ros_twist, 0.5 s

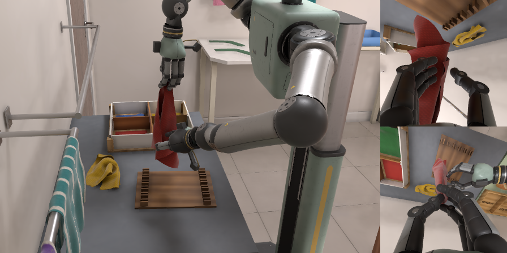R 431 30 365, 8 3 -100, -32 95 0, 0, tips 0 -7 145, 23 -4 145, 0 11 149, -23 -4 144. L 444 80 182, 44 -76 -48, 86 50 0, 26, tips 0 22 145, 23 -21 146, 0 -21 147, -23 -21 147. Base. Camera 550 1211 800, -14 -89 -44, -99 15 3

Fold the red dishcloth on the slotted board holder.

right_twist: {linear: {x: 0.000, y: 0.000, z: 0.000}, angular: {x: 0.00, y: 0.00, z: 0.00}}
right_gripper: {position: 0.000}
right_thumb: {thumb_x: 0.000, thumb_y: 0.000, thumb_z: 0.000}
right_index: {index_x: 0.000, index_y: 0.000, index_z: 0.000}
right_middle: {middle_x: 0.000, middle_y: 0.000, middle_z: 0.000}
right_ring: {ring_x: 0.000, ring_y: 0.000, ring_z: 0.000}
left_twist: {linear: {x: 0.029, y: -0.014, z: -0.015}, angular: {x: 0.00, y: 0.00, z: 0.00}}
left_gripper: {position: 0.026}
left_thumb: {thumb_x: 0.000, thumb_y: 0.000, thumb_z: 0.000}
left_index: {index_x: 0.000, index_y: 0.000, index_z: 0.000}
left_middle: {middle_x: 0.000, middle_y: 0.000, middle_z: 0.000}
left_ring: {ring_x: 0.000, ring_y: 0.000, ring_z: 0.000}
cmd_vel: {linear: {x: 0.000, y: 0.000}, angular: {z: 0.000}}
